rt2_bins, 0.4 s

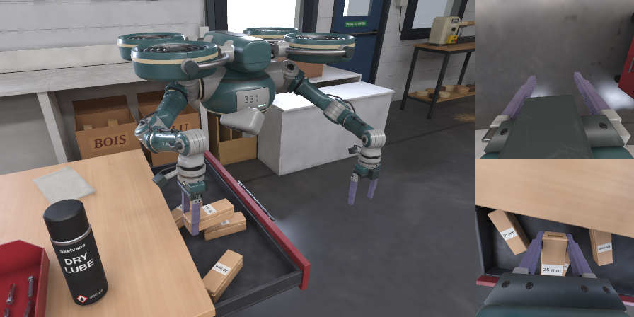R 403 -327 890, 2 -10 -99, -99 -11 0, 45. L 397 295 778, 0 0 -100, 0 -100 0, 80. Camera 1027 -482 1412, -80 38 -46, 43 90 -1

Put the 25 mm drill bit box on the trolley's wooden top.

0 118 84 149 128 128 169 144 128 128 128 128 128 128 0
